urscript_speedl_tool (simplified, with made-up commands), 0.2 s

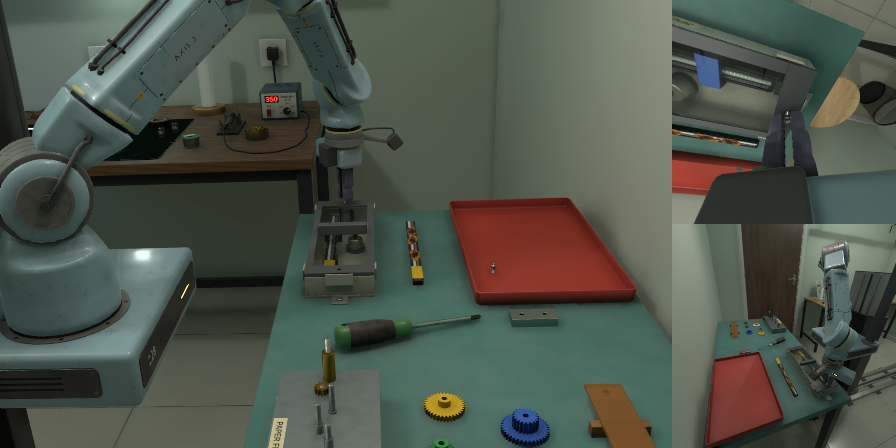R -2 437 1235, 0 100 0, -45 0 89, 8. Base. Camera 498, -2 37 93, 100 5 0

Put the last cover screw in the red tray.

speedl(in_tool([0.000, 0.001, -0.002, 0.02, 0.00, -0.02]), a=5)
rq_move(255)
set_base([0.000, 0.000, 0.00])
